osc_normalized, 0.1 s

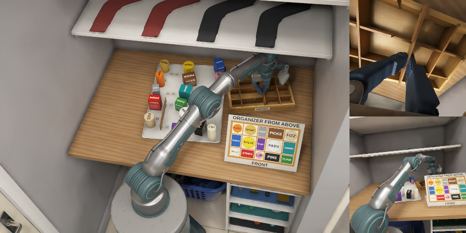R 658 -386 50, 2 -1 -100, 31 -95 1, 3. Base. Camera -626 -467 1526, 56 25 -79, 29 -95 -9

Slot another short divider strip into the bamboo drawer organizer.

[0.001, -0.005, -0.016, 0.000, 0.000, 0.000, 1.00, 0.000, 0.000, 0.000]
